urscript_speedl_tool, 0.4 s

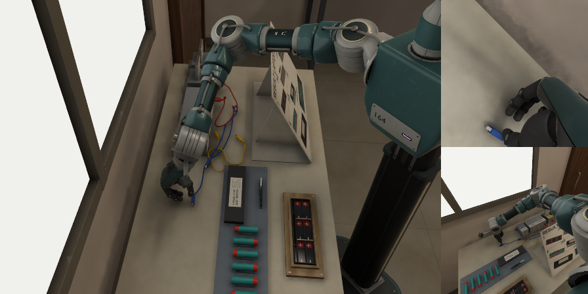R -98 983 776, 36 93 7, -93 35 6, 17, tips 15 31 124, 24 63 125, 6 63 125, -10 40 66, -21 39 60. Base. Camera 1012, 0 71 70, 100 -1 0

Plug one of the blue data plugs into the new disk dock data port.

speedl(in_tool([0.002, 0.005, 0.015, 0.00, 0.00, 0.00]), a=5)
rq_move(210)
set_thumb([0.000, 0.000, 0.000])
set_index([0.000, 0.000, 0.000])
set_middle([0.000, 0.000, 0.000])
set_ring([0.000, 0.000, 0.000])
set_little([0.000, 0.000, 0.000])
set_base([0.000, 0.000, 0.000])
